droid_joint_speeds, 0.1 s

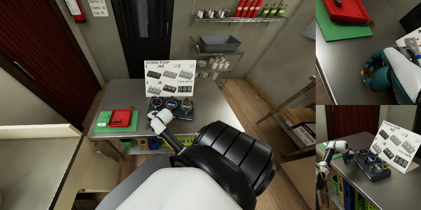R joints -13 10 120 5 -69 9, 371 -274 16, 0 0 -100, 100 -6 0, 17, tips 15 31 124, 24 64 125, 6 63 125, -10 42 56, -22 42 51. Torso joints 444. Base. Head -40 50. Camera 49 -53 683, 49 -41 -77, -64 -77 0

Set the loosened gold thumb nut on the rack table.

[0.00, 0.00, 0.00, 0.00, 0.00, 0.00, 0.84, -0.005, -0.076, 0.020, 0.005, 0.045, 0.010, 0.000, 0.041, 0.010, 0.000, 0.000, 0.000, 0.000, 0.000, 0.000, 0.000, 0.000, 0.000, 0.00, 0.00, 0.00]
